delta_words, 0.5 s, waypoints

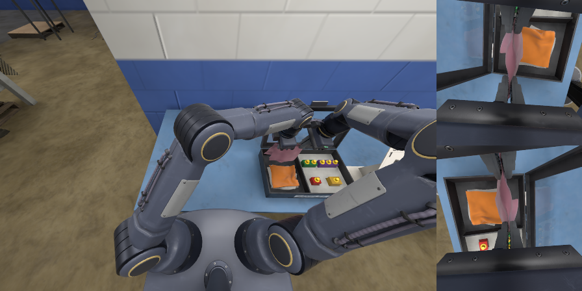R 364 515 369, -15 97 17, 1 -18 98, 3. L 268 515 368, 16 97 17, -1 18 -98, 4. Base. Head 0 54. Camera 743, 0 81 58, 100 0 0

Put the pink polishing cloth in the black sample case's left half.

R right 35 down 36 away 24 tipaway 9 close 3 L right 35 down 37 away 24 tipaway 9 open 2 B500500500 E499500
